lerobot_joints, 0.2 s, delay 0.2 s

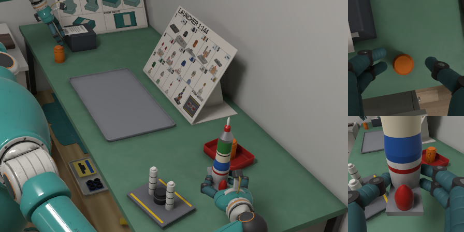R joints 36 75 12 87 141 -74 20, 527 -334 930, 29 93 -24, 96 -30 0, 36, tips 0 -28 145, 12 26 146, -12 25 146. L joints 101 125 -91 71 -46 65 -141, 407 705 884, 40 -9 -91, -22 -97 -1, 56, tips 0 37 146, 12 -36 147, -12 -36 147. Torso joints 330. Base. Camera -54 -1101 1742, 41 73 -55, 89 -45 6
{"right_j1.pos": 35.9, "right_j2.pos": 74.6, "right_j3.pos": 12.5, "right_j4.pos": 87.3, "right_j5.pos": 141.2, "right_j6.pos": -74.4, "right_j7.pos": 19.7, "right_grip.pos": 29, "right_thumb_x.pos": 0.0, "right_thumb_y.pos": -27.7, "right_thumb_z.pos": 145.3, "right_index_x.pos": 11.5, "right_index_y.pos": 25.6, "right_index_z.pos": 146.3, "right_middle_x.pos": -11.5, "right_middle_y.pos": 25.2, "right_middle_z.pos": 146.5, "left_j1.pos": 100.5, "left_j2.pos": 125.0, "left_j3.pos": -91.1, "left_j4.pos": 70.7, "left_j5.pos": -46.1, "left_j6.pos": 65.2, "left_j7.pos": -141.4, "left_grip.pos": 44, "left_thumb_x.pos": 0.0, "left_thumb_y.pos": 36.7, "left_thumb_z.pos": 145.6, "left_index_x.pos": 11.5, "left_index_y.pos": -36.0, "left_index_z.pos": 146.6, "left_middle_x.pos": -11.5, "left_middle_y.pos": -35.8, "left_middle_z.pos": 146.7, "t1.pos": 330.2, "forward.pos": 0.0, "left.pos": 0.0, "turn_left.pos": 0.0}

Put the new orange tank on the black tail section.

{"right_j1.pos": 35.8, "right_j2.pos": 74.7, "right_j3.pos": 12.5, "right_j4.pos": 87.3, "right_j5.pos": 141.3, "right_j6.pos": -74.4, "right_j7.pos": 19.8, "right_grip.pos": 17, "right_thumb_x.pos": 0.0, "right_thumb_y.pos": -14.7, "right_thumb_z.pos": 141.7, "right_index_x.pos": 11.5, "right_index_y.pos": 15.0, "right_index_z.pos": 143.6, "right_middle_x.pos": -11.5, "right_middle_y.pos": 16.1, "right_middle_z.pos": 143.7, "left_j1.pos": 103.5, "left_j2.pos": 124.6, "left_j3.pos": -99.5, "left_j4.pos": 71.0, "left_j5.pos": -43.3, "left_j6.pos": 60.8, "left_j7.pos": -145.2, "left_grip.pos": 44, "left_thumb_x.pos": 0.0, "left_thumb_y.pos": 37.0, "left_thumb_z.pos": 145.6, "left_index_x.pos": 11.5, "left_index_y.pos": -36.3, "left_index_z.pos": 146.7, "left_middle_x.pos": -11.5, "left_middle_y.pos": -35.5, "left_middle_z.pos": 146.8, "t1.pos": 330.0, "forward.pos": 0.0, "left.pos": 0.0, "turn_left.pos": 0.0}
